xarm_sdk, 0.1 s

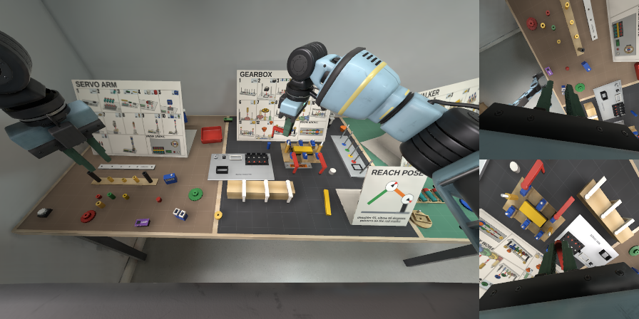R 617 -163 963, 0 -1 -100, -82 57 0, 13. L 431 327 1026, 0 -1 -100, 80 -60 1, 24. Base. Head 0 49. Camera 193 0 1305, 66 0 -76, 0 -100 0
right.set_servo_cartesian([617.3, -162.5, 962.9, -179.9, -0.5, -124.6])
right.set_gripper_position(100)
left.set_servo_cartesian([431.2, 327.4, 1025.6, 179.6, 0.2, 52.9])
left.set_gripper_position(187)
base.move(0.0, 0.0, 0.0)
head.move(-0.1, 49.1)

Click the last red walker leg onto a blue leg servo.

right.set_servo_cartesian([636.2, -190.6, 966.9, -179.5, -0.2, -143.1])
right.set_gripper_position(47)
left.set_servo_cartesian([431.1, 327.3, 1025.6, 179.6, 0.2, 52.9])
